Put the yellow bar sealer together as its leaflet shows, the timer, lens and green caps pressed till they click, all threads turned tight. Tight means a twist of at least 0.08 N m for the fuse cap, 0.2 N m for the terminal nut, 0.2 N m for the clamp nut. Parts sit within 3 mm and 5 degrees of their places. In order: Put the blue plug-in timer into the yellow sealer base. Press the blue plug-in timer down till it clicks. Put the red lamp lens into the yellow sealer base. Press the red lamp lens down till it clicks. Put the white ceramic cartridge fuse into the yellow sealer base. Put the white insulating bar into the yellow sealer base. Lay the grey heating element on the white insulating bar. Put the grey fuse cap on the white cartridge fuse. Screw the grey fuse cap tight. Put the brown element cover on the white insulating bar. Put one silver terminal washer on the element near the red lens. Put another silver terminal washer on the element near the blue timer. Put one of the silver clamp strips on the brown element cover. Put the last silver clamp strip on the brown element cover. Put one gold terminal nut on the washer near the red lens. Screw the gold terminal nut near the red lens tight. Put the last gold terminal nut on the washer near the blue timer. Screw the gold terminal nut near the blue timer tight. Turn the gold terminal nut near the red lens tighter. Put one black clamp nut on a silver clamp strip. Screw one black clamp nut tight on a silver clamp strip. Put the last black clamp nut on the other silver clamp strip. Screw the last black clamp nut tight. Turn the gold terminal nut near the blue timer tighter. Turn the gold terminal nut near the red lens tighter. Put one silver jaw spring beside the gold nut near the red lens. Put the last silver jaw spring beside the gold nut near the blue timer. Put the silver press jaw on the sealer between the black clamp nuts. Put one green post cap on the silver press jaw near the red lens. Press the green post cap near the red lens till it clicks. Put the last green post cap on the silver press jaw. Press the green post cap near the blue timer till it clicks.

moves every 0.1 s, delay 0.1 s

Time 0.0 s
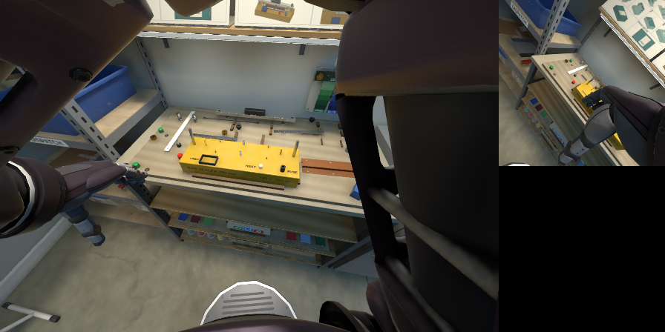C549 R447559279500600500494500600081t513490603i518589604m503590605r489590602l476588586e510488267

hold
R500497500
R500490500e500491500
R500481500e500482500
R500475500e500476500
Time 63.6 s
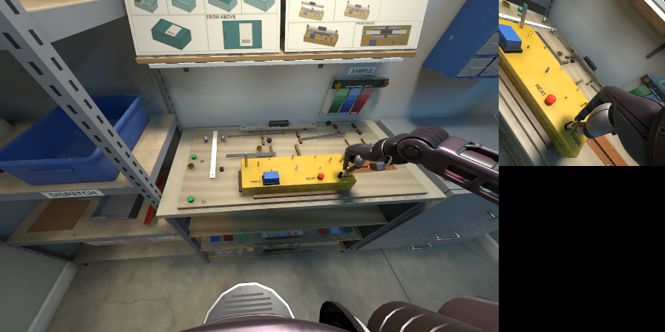C549 R579601333500600500468500595000t513530605i514544606m505538553r491536547l482535542e615551251

hold
hold
R500500502
R500501504
R500502506
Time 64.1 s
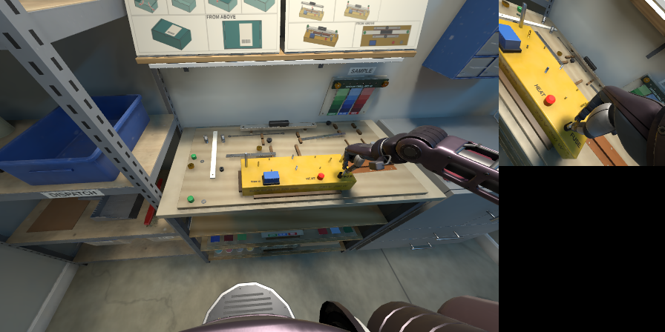C549 R580601334500600500468500595000t513530605i514544606m505538553r491536547l482535542e615550252

R500502506
R501502505
R500501505
R500501503
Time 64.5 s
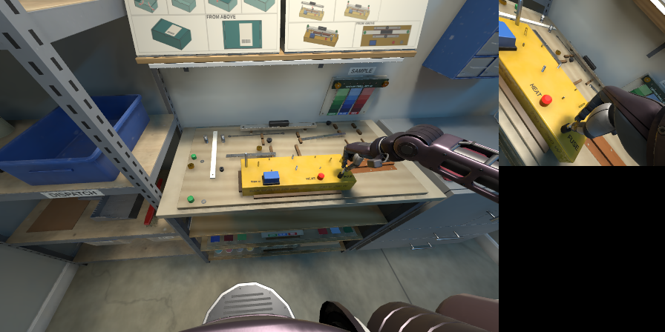C549 R580602336500600500468500595000t513530605i514544606m505538553r491536547l482535542e615550254

hold
R499501500i501495497
hold
R499501499
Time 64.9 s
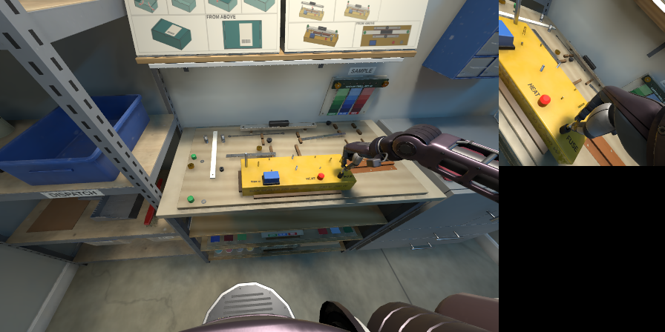C549 R580602337500600500468500595000t513531605i514544606m505538553r491536547l482535542e614550254

R499501499
R499502499
R499502500
R499500500
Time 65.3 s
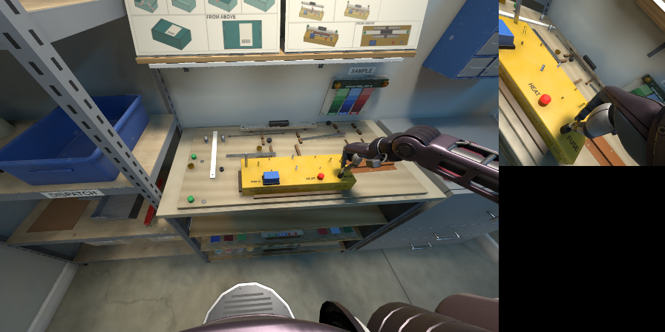C549 R580603337500600500468500595000t513531605i514544606m505538553r491536547l482535542e615550254

hold
hold
hold
hold
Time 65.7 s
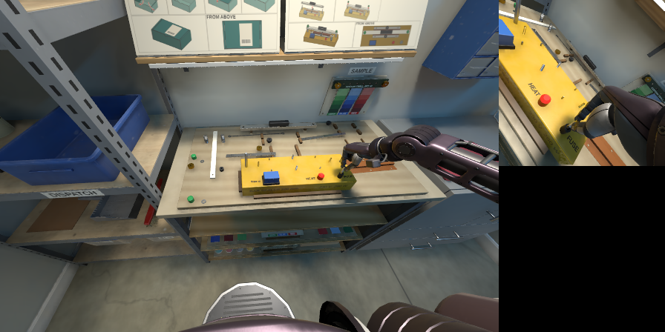C549 R580603337500600500468500595000t513531605i514544606m505538553r491536547l482535542e614550254

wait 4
R499499500
R499498500
R499497499
hold
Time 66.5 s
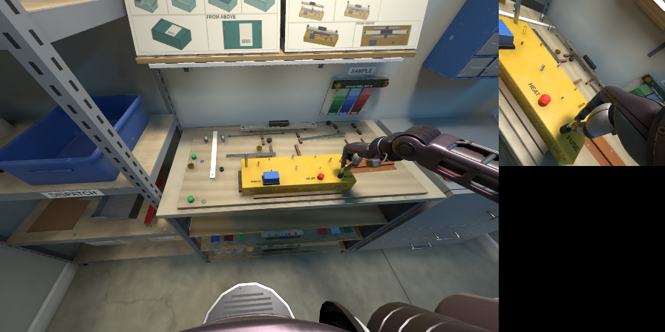C549 R580602337500600500468500595000t513531605i514544606m505538553r491536547l482535542e614550254

R500499499
hold
hold
R499501500
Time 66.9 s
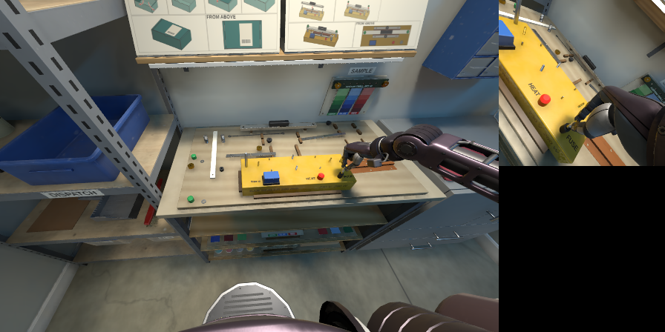C549 R581602336500600500468500595000t513531605i514544606m505538553r491536547l482535542e615550254

hold
R498502499
R498502499
R499502499
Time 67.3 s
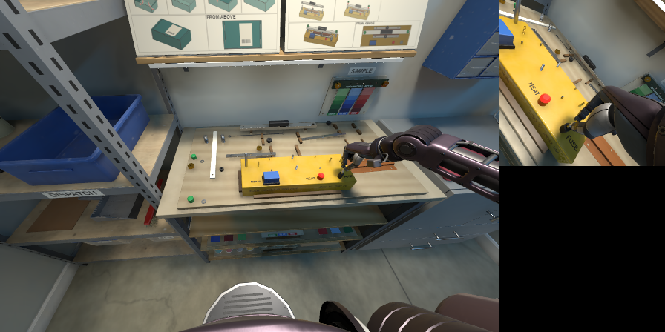C549 R581603336500600500468500595000t513531605i514544606m505538553r491536547l482535542e615550254

R499502500
R499503500
R499504500
R499505500
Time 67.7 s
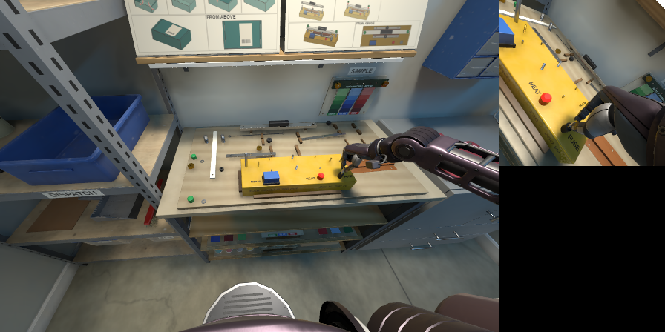C549 R581604336500600500468500595000t513531605i514544606m505538553r491536547l482535542e614550254

R499505500
R499504499
R499504499
R499505500
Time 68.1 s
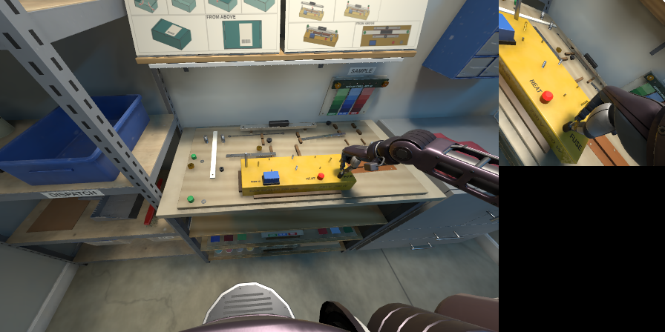C549 R581606336500600500468500595000t513531605i514545606m505538553r491536547l482535542e614551254

R499505500
R499500500
hold
hold
